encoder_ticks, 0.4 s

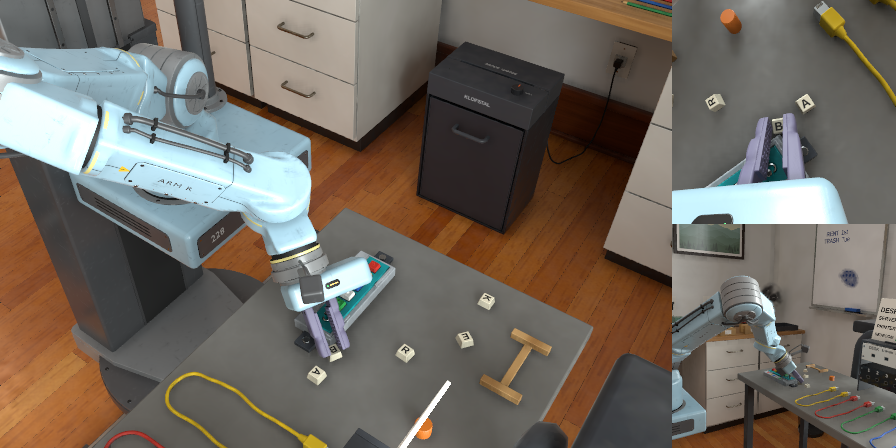R joints -105 -57 -105 134 -143 67 -94, 514 -192 842, 61 -29 -74, -45 -90 -1, 14. Torso joints 426. Camera 819 -597 1529, -42 59 -69, 81 58 0
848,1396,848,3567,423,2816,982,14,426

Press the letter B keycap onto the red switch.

851,1401,854,3567,433,2812,979,8,426
